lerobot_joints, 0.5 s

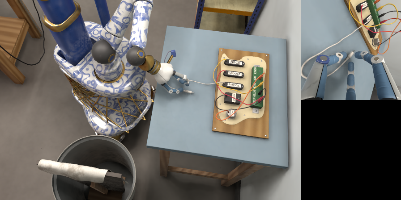R joints 93 -52 54 138 91 80 -34, 461 60 41, 70 31 -64, 65 -65 39, 24, tips 0 -21 146, 17 10 146, -17 10 146. Torso joints 300. Base. Camera 707 -436 1163, -26 29 -92, 80 60 -3
{"j1.pos": 93.0, "j2.pos": -52.3, "j3.pos": 54.2, "j4.pos": 138.5, "j5.pos": 91.3, "j6.pos": 79.6, "j7.pos": -33.6, "grip.pos": 17, "thumb_x.pos": 0.0, "thumb_y.pos": -20.6, "thumb_z.pos": 146.3, "index_x.pos": 17.3, "index_y.pos": 10.0, "index_z.pos": 146.3, "middle_x.pos": -17.4, "middle_y.pos": 10.1, "middle_z.pos": 146.4, "t1.pos": 300.5, "forward.pos": 0.0, "left.pos": 0.0, "turn_left.pos": 0.0}

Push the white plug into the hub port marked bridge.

{"j1.pos": 94.7, "j2.pos": -51.6, "j3.pos": 57.6, "j4.pos": 138.3, "j5.pos": 93.5, "j6.pos": 77.5, "j7.pos": -34.3, "grip.pos": 17, "thumb_x.pos": 0.0, "thumb_y.pos": -21.0, "thumb_z.pos": 146.3, "index_x.pos": 17.6, "index_y.pos": 10.2, "index_z.pos": 146.4, "middle_x.pos": -17.5, "middle_y.pos": 10.3, "middle_z.pos": 146.4, "t1.pos": 300.5, "forward.pos": 0.0, "left.pos": 0.1, "turn_left.pos": 0.0}
